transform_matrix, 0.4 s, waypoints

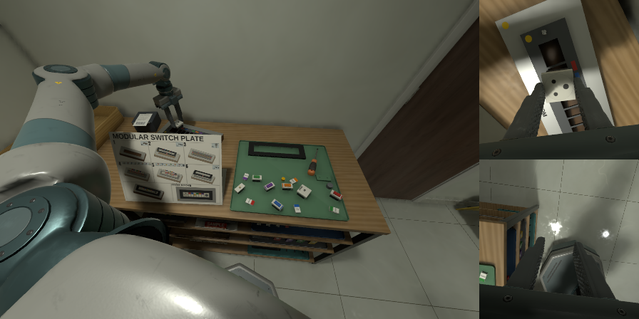R 405 -496 241, 0 0 -100, -94 -35 -1, 44. L 611 660 117, -1 -1 -100, 100 -8 -1, 45. Base. Head 27 50. Camera 123 35 666, 57 29 -77, 45 -89 0
right matrix: 0.348 -0.937 0.004 0.405 -0.937 -0.348 0.005 -0.496 -0.003 -0.005 -1.000 0.241; gripper: 0.044
left matrix: 0.077 0.997 -0.007 0.611 0.997 -0.077 -0.009 0.660 -0.010 -0.007 -1.000 0.117; gripper: 0.045
base: 0.000 0.000 0.000
head: 0.471 0.871

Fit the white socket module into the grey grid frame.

right matrix: 0.348 -0.937 0.004 0.405 -0.937 -0.348 0.006 -0.497 -0.004 -0.005 -1.000 0.241
left matrix: -0.132 0.991 -0.004 0.609 0.991 0.132 0.001 0.705 0.002 -0.004 -1.000 0.101; gripper: 0.035
